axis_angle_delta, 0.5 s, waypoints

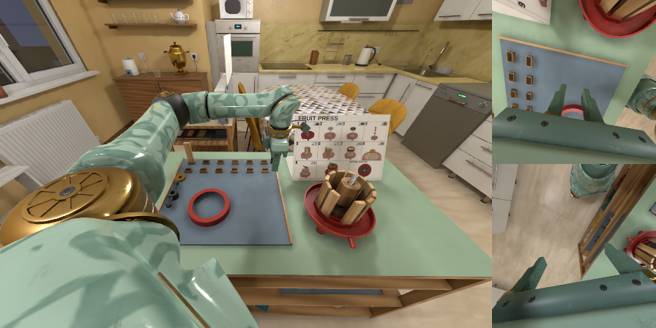R 390 -271 378, 0 0 -100, 0 100 0, 110. L 490 337 195, 1 0 -100, -66 -75 -1, 30. Base. Head 50 40. Camera 132 65 564, 49 59 -64, 76 -64 0

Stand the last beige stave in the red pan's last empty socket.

right position: 0.0 0.0 0.0
left position: -6.4 18.5 -1.2; rotation: -0.06 0.33 0.94 0.6
base: 0.0 0.0 0.0
